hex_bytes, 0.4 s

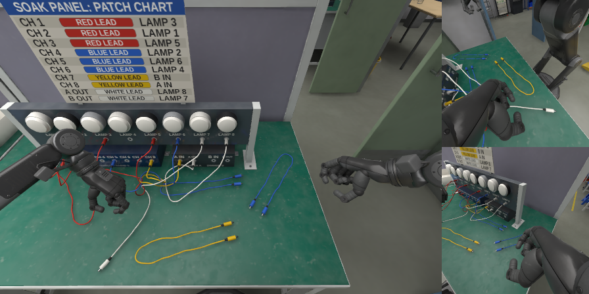R 275 457 276, -47 86 -20, -31 6 95, 13, tips 17 27 106, 17 67 108, 6 43 74, -10 40 66, -21 39 60. L -321 560 261, -15 90 -41, -99 -14 6, 13, tips 18 -27 106, 17 -67 108, 6 -43 74, -10 -40 66, -21 -39 60. Base. Head 0 47. Camera 1485, 0 73 68, 100 0 0

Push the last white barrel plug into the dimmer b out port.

800800800800800800DCC80080080080080080080080080080080080080080080091891A8F36EE780D19DC2800800800800800800800800800800800800800800800800800800800800
